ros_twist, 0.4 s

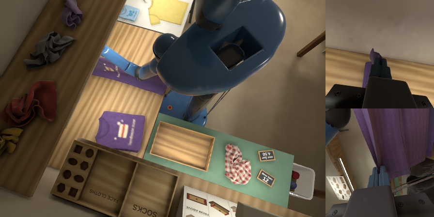R 171 148 173, -54 79 -28, 18 -21 -96, 5. L 588 573 251, 56 44 -70, 62 -79 0, 4. Base. Camera -325 513 1398, 22 -15 -96, -56 -83 0

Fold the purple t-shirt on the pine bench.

right_twist: {linear: {x: 0.033, y: -0.027, z: -0.040}, angular: {x: -0.10, y: -0.08, z: -0.01}}
right_gripper: {position: 0.002}
left_twist: {linear: {x: 0.046, y: -0.039, z: -0.056}, angular: {x: 0.03, y: 0.02, z: 0.00}}
left_gripper: {position: 0.003}
cmd_vel: {linear: {x: 0.000, y: 0.000}, angular: {z: 0.000}}
